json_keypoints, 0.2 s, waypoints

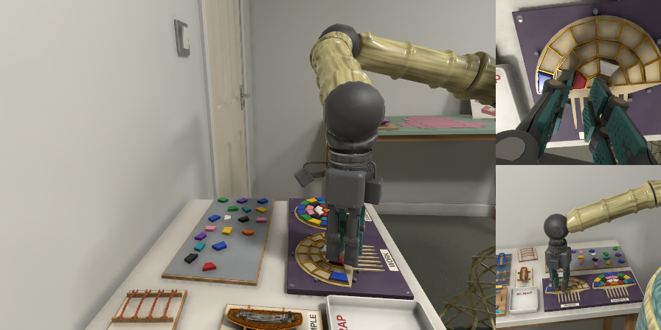R 605 277 49, 0 0 -100, -37 -93 0, 24. Camera 689 742 338, 16 -94 -29, -99 -15 -4
{"arm": {"points": [605.3, 277.1, 169.1, 613.5, 297.7, 49.2, 597.5, 257.2, 49.1]}}

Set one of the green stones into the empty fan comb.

{"arm": {"points": [632.3, 249.8, 174.0, 640.5, 270.3, 54.1, 624.1, 229.9, 54.0]}}
